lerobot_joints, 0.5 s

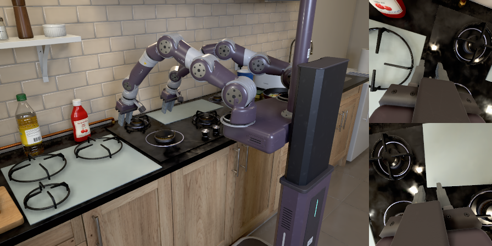R joints -32 72 -16 68 -17 38 41, 609 103 1000, 37 1 -93, 5 -100 0, 32. L joints 19 60 -10 86 14 23 -27, 615 362 1002, 38 3 -92, 8 -100 0, 32. Torso joints 803. Base. Camera -563 1003 1523, 70 -61 -38, -66 -75 -2
{"right_j1.pos": -31.9, "right_j2.pos": 72.3, "right_j3.pos": -15.9, "right_j4.pos": 67.9, "right_j5.pos": -17.5, "right_j6.pos": 37.8, "right_j7.pos": 41.4, "right_grip.pos": 34, "left_j1.pos": 19.5, "left_j2.pos": 60.2, "left_j3.pos": -9.9, "left_j4.pos": 85.6, "left_j5.pos": 14.1, "left_j6.pos": 22.9, "left_j7.pos": -26.7, "left_grip.pos": 34, "t1.pos": 803.4, "forward.pos": 0.0, "left.pos": 0.0, "turn_left.pos": 0.0}

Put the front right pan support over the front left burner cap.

{"right_j1.pos": -31.9, "right_j2.pos": 72.3, "right_j3.pos": -15.9, "right_j4.pos": 67.9, "right_j5.pos": -17.5, "right_j6.pos": 37.8, "right_j7.pos": 41.4, "right_grip.pos": 34, "left_j1.pos": 19.4, "left_j2.pos": 60.1, "left_j3.pos": -9.9, "left_j4.pos": 85.6, "left_j5.pos": 14.1, "left_j6.pos": 22.9, "left_j7.pos": -26.6, "left_grip.pos": 34, "t1.pos": 803.4, "forward.pos": -22.0, "left.pos": 135.7, "turn_left.pos": 0.1}
